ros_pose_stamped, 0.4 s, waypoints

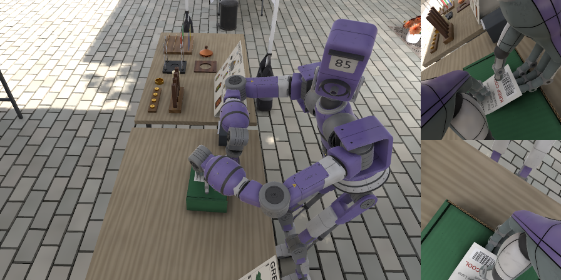R 466 -39 109, 69 -17 -71, -69 17 -71, 21, tips 15 29 124, 21 65 125, 4 65 125, -13 65 122. L 530 8 104, -3 17 -98, 4 98 17, 96, tips 15 13 123, 21 -105 124, 4 -105 126, -13 -107 122. Base. Camera 647 856 1108, -12 -73 -67, -99 14 1
right_pose: {position: {x: 0.4657, y: -0.0392, z: 0.1089}, orientation: {x: -0.570, y: 0.727, z: -0.302, w: 0.235}}
right_gripper: {position: 0.0214}
right_thumb: {thumb_x: 0.0152, thumb_y: 0.0289, thumb_z: 0.1244}
right_index: {index_x: 0.0211, index_y: 0.0652, index_z: 0.1250}
right_middle: {middle_x: 0.0045, middle_y: 0.0653, middle_z: 0.1250}
right_ring: {ring_x: -0.0127, ring_y: 0.0652, ring_z: 0.1215}
left_pose: {position: {x: 0.5305, y: 0.0076, z: 0.1043}, orientation: {x: -0.020, y: -0.996, z: -0.087, w: 0.018}}
left_gripper: {position: 0.0960}
left_thumb: {thumb_x: 0.0153, thumb_y: 0.0125, thumb_z: 0.1229}
left_index: {index_x: 0.0210, index_y: -0.1055, index_z: 0.1241}
left_middle: {middle_x: 0.0038, middle_y: -0.1049, middle_z: 0.1256}
left_ring: {ring_x: -0.0128, ring_y: -0.1068, ring_z: 0.1219}
base: {forward: 0.0000, left: 0.0000, turn_left: 0.000}

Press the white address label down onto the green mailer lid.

right_pose: {position: {x: 0.4538, y: -0.0375, z: 0.1109}, orientation: {x: -0.573, y: 0.725, z: -0.300, w: 0.236}}
right_gripper: {position: 0.0217}
right_thumb: {thumb_x: 0.0152, thumb_y: 0.0284, thumb_z: 0.1243}
right_index: {index_x: 0.0213, index_y: 0.0658, index_z: 0.1250}
right_middle: {middle_x: 0.0045, middle_y: 0.0658, middle_z: 0.1249}
right_ring: {ring_x: -0.0127, ring_y: 0.0644, ring_z: 0.1216}
left_pose: {position: {x: 0.5299, y: 0.0096, z: 0.0957}, orientation: {x: -0.018, y: -0.994, z: -0.106, w: 0.025}}
left_thumb: {thumb_x: 0.0152, thumb_y: 0.0126, thumb_z: 0.1228}
left_index: {index_x: 0.0209, index_y: -0.1050, index_z: 0.1241}
left_middle: {middle_x: 0.0018, middle_y: -0.1179, middle_z: 0.1236}
left_ring: {ring_x: -0.0128, ring_y: -0.1065, ring_z: 0.1219}
